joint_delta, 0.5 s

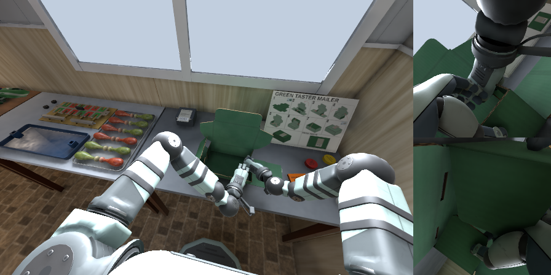R joints 95 19 10 97 -56 37 -154, 570 -121 62, 91 -9 -41, 9 100 -1, 0, tips 14 39 102, 13 47 105, 6 38 52, -8 36 47. L joints 84 0 47 106 -5 88 -55, 463 -87 73, 56 -15 -82, -79 20 -58, 48, tips 13 -9 105, 18 -69 105, 4 -70 105, -10 -70 102. Torso joints 765. Base. Camera 132 14 695, 64 14 -76, 21 -98 0

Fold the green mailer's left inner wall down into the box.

R495502498500492504490501t504530480i508465476m500500500r500500500 L424545583488506599448486t500494500i500498500m500500500r500500500 B500500500
